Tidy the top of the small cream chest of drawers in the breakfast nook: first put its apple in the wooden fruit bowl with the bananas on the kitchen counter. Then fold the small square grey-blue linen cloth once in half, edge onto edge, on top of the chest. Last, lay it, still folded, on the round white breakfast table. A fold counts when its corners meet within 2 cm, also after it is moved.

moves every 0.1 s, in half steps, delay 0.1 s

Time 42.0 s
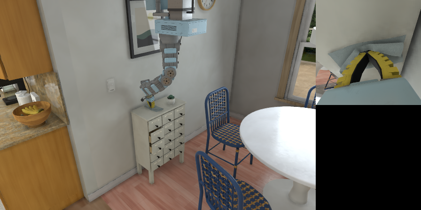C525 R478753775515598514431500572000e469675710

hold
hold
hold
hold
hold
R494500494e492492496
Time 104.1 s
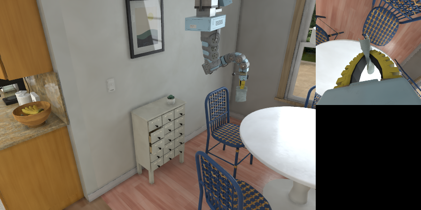C525 R692698746500600500513500599004e649642781

B510498466
B507499473
B505500480
B504500487
B502499493
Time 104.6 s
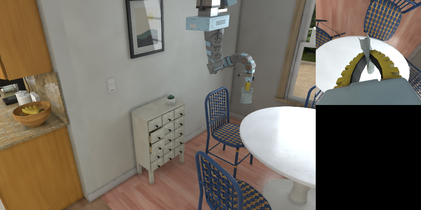C525 R700698737500600500525500597004e661642776

hold
hold
hold
hold
hold
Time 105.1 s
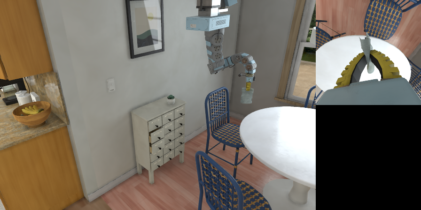C525 R701698735500600500527500596004e663642776

hold
hold
hold
hold
hold
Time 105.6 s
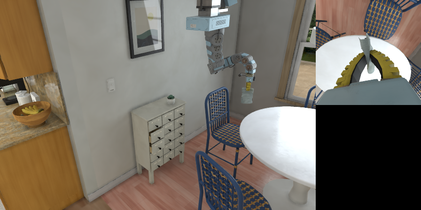C525 R701698735500600500527500596004e663642776

hold
hold
hold
R509506495502500499500
R521512487504502499500
R538520473506506498500
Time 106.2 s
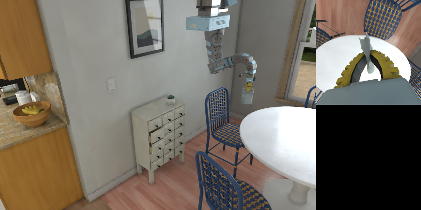C525 R702699735500600500527500596004e663642775

R554528466507506496500e542526449
R566536458507506496500e549536436
R569538453509508495500e550536427
R572536454511508494500e547534422
R568536455511508494500e542532422
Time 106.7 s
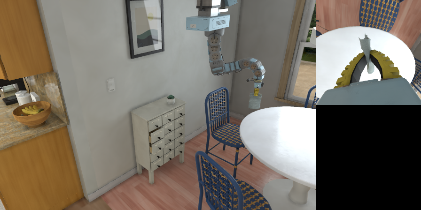C525 R717707725502600507533493594004e676649760

R568536455510508493500e541520424
R570536455508508493500
R572536456508508493500
R571536452510508493500
R566538450510508493500
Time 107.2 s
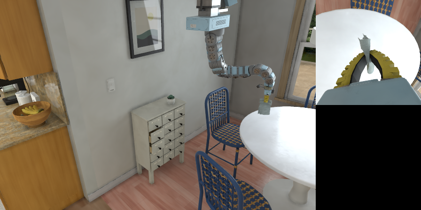C525 R739719712506599516540483590004e688655739

R551544444506506494500
R529550434501506496500
R504554432496504499500
R485552431492502501500
R473548435489500504500
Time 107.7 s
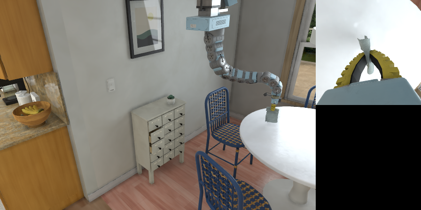C525 R747732697507598517544481588004e693661715

R469548434485500505500e489524478
R470548438481500506500
R465550438480500509500
R467548437478500511500
R469546434476500512500
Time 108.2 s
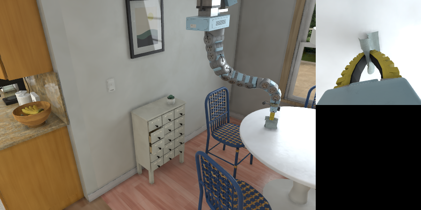C525 R739746680501600503544496590004e690668707

R469546441476500512500
R467544441476500510500
R469534436474500510500
R469528441475500512500e503510482
R471522442475500512500e507508483
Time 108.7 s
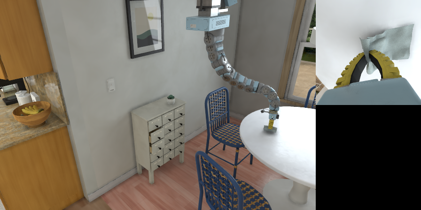C525 R729759660489597478543524587004e690675700

R471524448475500512500e507506483
R479528460482500508500e508504479
R491534478494498502500
R497532497509500495500
R502522506524500488500
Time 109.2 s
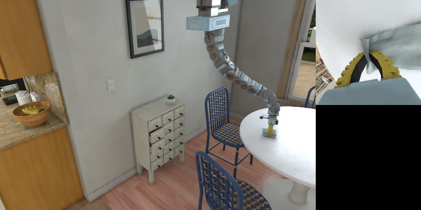C525 R724767650482592465541539582004e692675693

R504512507532500483500
R504512507536500480500
R504512505534500481500e477474419
R505510503531498484500e488466416
R499508503522500489500e495476437
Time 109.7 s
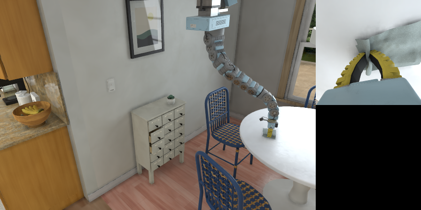C525 R725771651495599490544511589004e687672678

R497506503511502494500
hold
hold
hold
Re496510508
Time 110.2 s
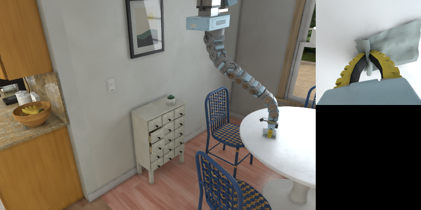C525 R725771651500600499545501589004e687668670

Re493516513
Re493518517
Re493518519
Re497518518
R496504501500500500540
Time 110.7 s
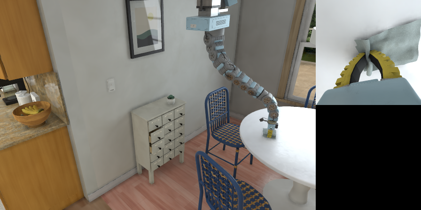C525 R725771651500600500545500589004e685671673

R491502492500500500540
R486500483500498500540
R483502480500500500528
R486504481
R490504488
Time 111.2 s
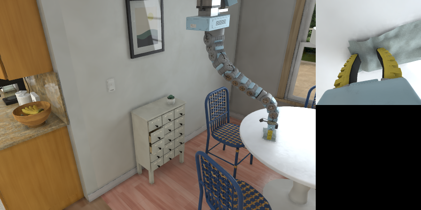C525 R723770647500600500545500589048e683673673

R494502494
R496494501
R497480503500498500500
R498460507e491502532
R497442505e494494542
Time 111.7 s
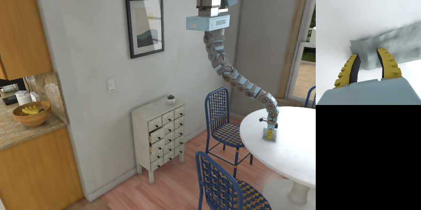C525 R722767646500600500544500590048e682674675

R492436513e500490559
R483438526
R479436532e509474575
R474434538e512464576
R472432536e513462574
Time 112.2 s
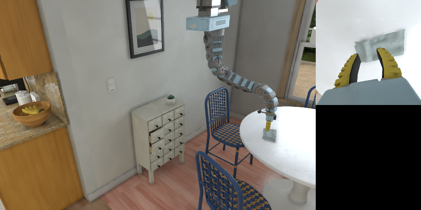C525 R718749652501600500544500590048e681671692

R468436537
R472444536
R481458527
R486474517
R492488509501500504500
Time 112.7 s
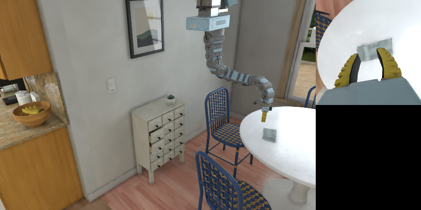C525 R711734661501600500544500590048e683663710

hold
hold
hold
hold
hold
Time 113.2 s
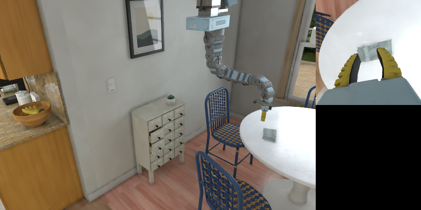C525 R711733661500600500544500590048e683662711

hold
hold
hold
hold
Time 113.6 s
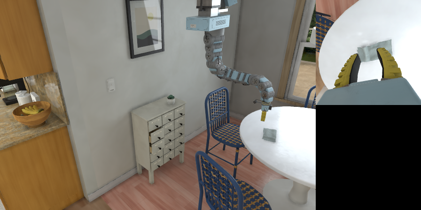C525 R711733661500600500544500590048e683662711

hold
hold
hold
hold
hold
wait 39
done
